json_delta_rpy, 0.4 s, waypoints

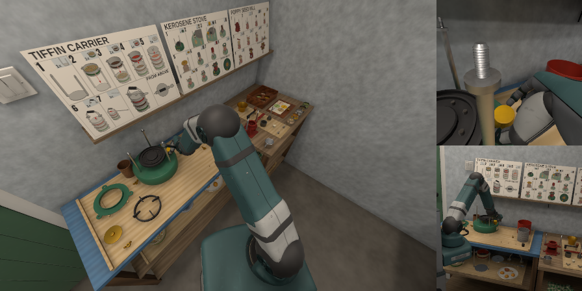R 614 341 104, 11 59 -80, 99 -16 2, 29, tips 15 16 124, 15 77 125, 7 44 74. Base. Camera 17 161 773, 65 -10 -75, -15 -99 0

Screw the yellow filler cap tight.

{"arm": {"position": {"x": 0.9, "y": 1.2, "z": 0.7}, "rotation": {"roll": -20.4, "pitch": 2.9, "yaw": 18.1}, "thumb": {"thumb_x": 0.1, "thumb_y": 0.1, "thumb_z": 0.0}, "index": {"index_x": 0.0, "index_y": -0.1, "index_z": 0.0}, "middle": {"middle_x": 0.0, "middle_y": 0.0, "middle_z": 0.1}}, "base": {"forward": -0.1, "left": 0.0, "turn_left": 0.0}}
